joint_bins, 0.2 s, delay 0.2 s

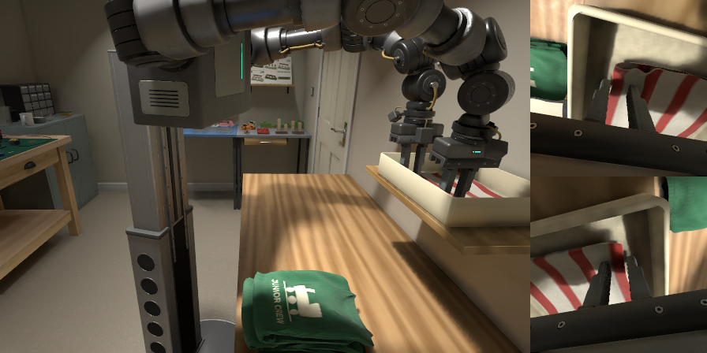R joints 101 4 -127 58 -60 32 41, 653 -124 332, -2 9 -100, -95 -30 -1, 22. L joints 101 -1 -117 68 -63 20 90, 606 29 333, 4 -8 -100, 95 31 1, 23. Torso joints 939. Base. Camera 413 -749 566, -22 91 -34, 97 25 2

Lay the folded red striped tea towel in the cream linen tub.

128 129 129 130 128 127 128 51 128 128 128 128 128 128 128 54 128 128 128 128
